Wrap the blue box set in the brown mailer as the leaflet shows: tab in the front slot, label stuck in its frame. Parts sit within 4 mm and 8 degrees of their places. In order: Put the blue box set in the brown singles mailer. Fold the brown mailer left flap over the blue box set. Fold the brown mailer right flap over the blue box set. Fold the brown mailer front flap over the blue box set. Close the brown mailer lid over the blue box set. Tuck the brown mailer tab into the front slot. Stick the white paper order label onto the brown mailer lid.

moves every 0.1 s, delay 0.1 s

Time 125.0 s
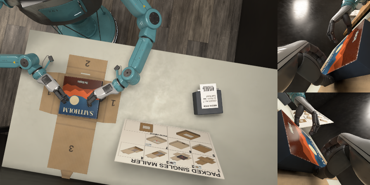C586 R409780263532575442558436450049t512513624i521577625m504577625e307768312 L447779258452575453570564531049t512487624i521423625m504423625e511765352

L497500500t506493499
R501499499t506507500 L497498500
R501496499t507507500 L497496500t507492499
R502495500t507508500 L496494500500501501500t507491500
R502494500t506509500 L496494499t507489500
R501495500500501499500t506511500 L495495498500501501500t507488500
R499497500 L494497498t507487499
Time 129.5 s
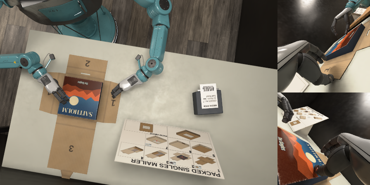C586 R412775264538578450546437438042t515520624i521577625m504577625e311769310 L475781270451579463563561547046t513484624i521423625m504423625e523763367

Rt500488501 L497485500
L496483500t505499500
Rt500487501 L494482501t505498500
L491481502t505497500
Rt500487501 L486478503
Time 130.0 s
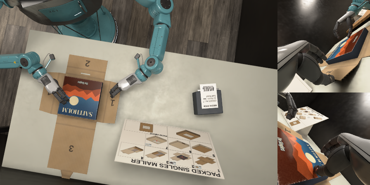C586 R412775264538578449546437438043t515519624i521577625m504577625e311769310 L473774270451579463563561547047t514486625i521423625m504423625e525758366

Rt500486501 L481475503t505496500
L475476504
L471480505t505495500
Rt500485500 L468485505e501489494
L466490505t505497500
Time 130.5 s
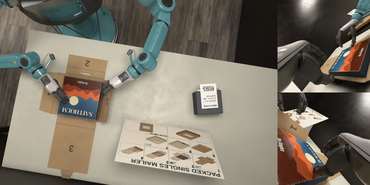C586 R412775264538577449546437438043t515519625i521577625m504577625e311769309 L463762272451579463564561547045t515483625i521423625m504423625e526752364

L465496505
Rt500484500 L466500505
L467506505t501502500
L470512505t500502500
Rt500483500 L477521504t499502500
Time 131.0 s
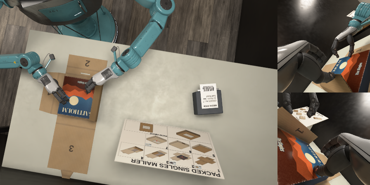C586 R412775264538577449546437438043t515518625i521577625m504577625e311770309 L445761275451579463563561547043t518481624i521423625m504423625e524751360

L486528503t499502500
L493530501t499503500e496512502
R499505500 L497527500t499503500e497511502
R495495500t499483499 L500517499t498504500
R487485499 L500507500
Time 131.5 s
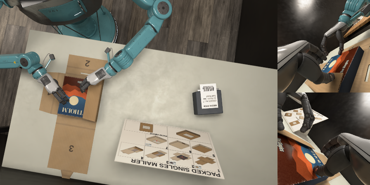C586 R412774263538577449546437438044t516518625i521577625m504577625e311769309 L440773276451579463563562547043t517481624i521423625m504423625e523756360

R470487496t499487499 L500503500t497506501
R455494495t500505500e455471522 Lt497507501
R447500494t500513500e449465531 Lt497508501
R448500494t500513500e454462534 Lt497509501
R456501494t500508500e465465530 Lt497509501
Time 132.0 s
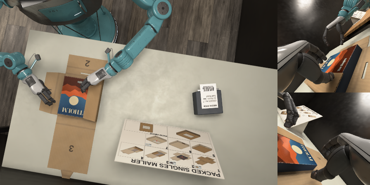C586 R392770261538578450546437438051t515511624i521577625m504577625e289754321 L440774276450579463563562547042t516480624i521423625m504423625e522756361

R466501495 Lt497510501
R481501497 Lt496510500
Lt496511500
hold
Lt496512500
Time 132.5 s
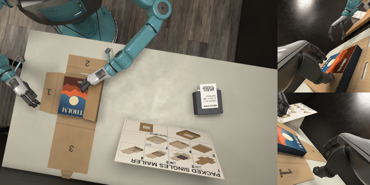C586 R380770260538578450546437437046t515516624i521577625m504577625e283746327 L440774276450579463563562547043t516481624i521423625m504423625e522756361

Lt496512501
Lt496513501
R500501498
Lt496513500
Lt495514500
hold
Lt495514500
Lt495515500
R500506500
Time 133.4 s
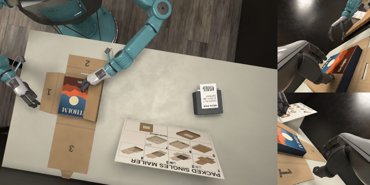C586 R380770259538578450546437437046t515516624i521577625m504577625e283746327 L440774276450579463563562547043t516481624i521423625m504423625e522756360

R498516500
R497522500 Lt495516500
R498523499
R500519499 Lt495516500
R502514499 Lt495516500
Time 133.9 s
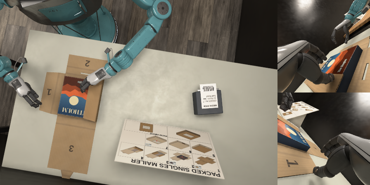C586 R379779259538578450546437438046t515516624i521577625m504577625e283750328 L440774276450578463563562547044t515482624i521423625m504423625e522756360

R505508499 Lt495517499
R507504498
R506501498
R504501499 L502505499
hold
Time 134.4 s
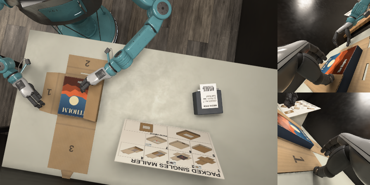C586 R381782259538578450546437437045t514517624i521577625m504577625e284752327 L439774276450578463563562547045t515483624i521423625m504423625e522756360

Rt502500500
hold
Rt503500501 Lt496516500
Rt504501501
R502498499 Lt496515500
R502492499
R503487499t504501500
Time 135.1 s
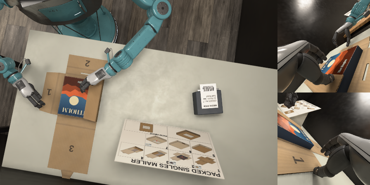C586 R381780259537578450546437437046t514515625i521577625m504577625e284752327 L440774276450578463563562547045t515483624i521423625m504423625e522756360

R504485499t505502500 Lt496515500
R506484499
R508483499t505503500
R512480498t505504500 Lt497514500
R517477498
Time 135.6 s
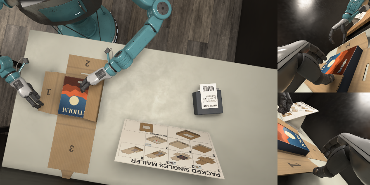C586 R383771258537578450546437437047t514515625i521577625m504577625e286750324 L440774276450579463563562547045t515483624i521423625m504423625e522756360

R522476497
R526478496t506505499
R530482495e525509474
R532487494e528509473
R532491494t504501500 Lt497513500
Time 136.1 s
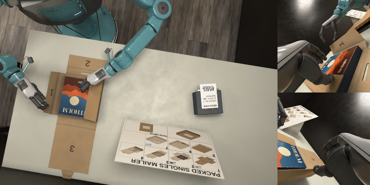C586 R397761257537578450547437437043t517519624i521577625m504577625e297754312 L440774276451579463563562547045t515483624i521423625m504423625e522756360

R532495494
R532500494500499500500t501500500 Lt497513500
R532506494501498501500t500499500
R527513494504496503500 Lt498513500
R520517494507493506500t499498501
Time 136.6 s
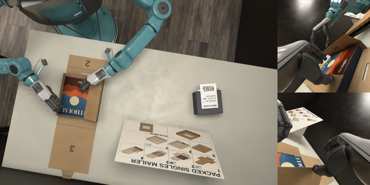C586 R413762254537580453550440437043t518519624i521577625m504577625e312759302 L440774276451579463563562547045t515483624i521423625m504423625e523756360

R513519495509490508500t499498501 Lt498512500
R509517497510489509500t498498501
R507514498510489509500
R506512498508490508500t499498500
R504508498506493506500
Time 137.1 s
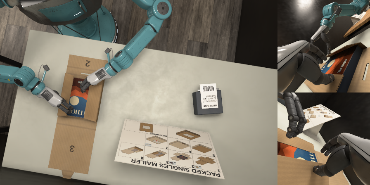C586 R417770254531591473569460440044t516518625i521577625m504577625e317753298 L440774276451579463563562547045t515483624i521423625m504423625e523756360

Rt499497500
hold
R500502499
hold
Rt499491500i500505500m500505500
